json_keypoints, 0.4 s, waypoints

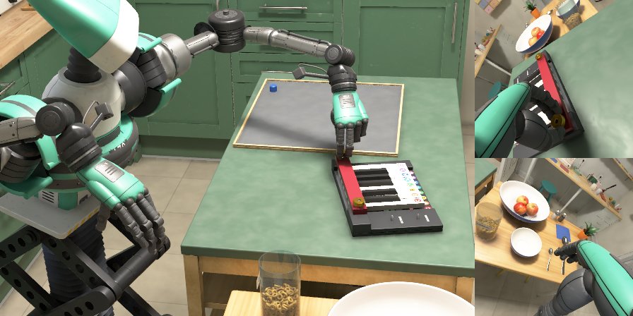R 402 -332 218, 1 0 -100, 100 1 1, 96, tips 15 -12 123, 21 106 124, 4 106 125, -13 107 122, -28 104 102. L 517 362 66, 1 1 -100, -53 85 0, 17, tips 16 -30 124, 24 -63 126, 6 -62 125, -10 -43 56, -22 -41 51. Base. Camera 1086 -1215 915, -42 78 -46, 89 45 -4
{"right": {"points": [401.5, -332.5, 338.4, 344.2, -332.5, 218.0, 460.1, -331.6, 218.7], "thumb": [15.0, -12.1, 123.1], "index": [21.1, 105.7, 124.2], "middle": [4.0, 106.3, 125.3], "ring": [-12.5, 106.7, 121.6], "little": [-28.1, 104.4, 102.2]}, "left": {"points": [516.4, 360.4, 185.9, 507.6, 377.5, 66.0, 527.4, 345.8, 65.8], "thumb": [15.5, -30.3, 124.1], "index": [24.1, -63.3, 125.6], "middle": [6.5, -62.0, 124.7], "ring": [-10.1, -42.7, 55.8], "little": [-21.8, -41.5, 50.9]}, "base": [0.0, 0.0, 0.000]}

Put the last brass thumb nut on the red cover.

{"right": {"points": [403.2, -331.8, 338.4, 345.2, -331.8, 218.4, 461.2, -331.8, 218.4], "thumb": [14.9, -12.0, 123.1]}, "left": {"points": [516.3, 358.4, 185.9, 519.1, 369.5, 66.0, 514.1, 348.5, 65.9], "thumb": [16.4, -50.8, 116.5], "index": [21.9, -48.2, 120.5], "middle": [6.5, -55.3, 121.5], "ring": [-9.7, -41.5, 56.9], "little": [-20.6, -39.7, 52.5]}, "base": [-0.1, -0.1, -0.001]}
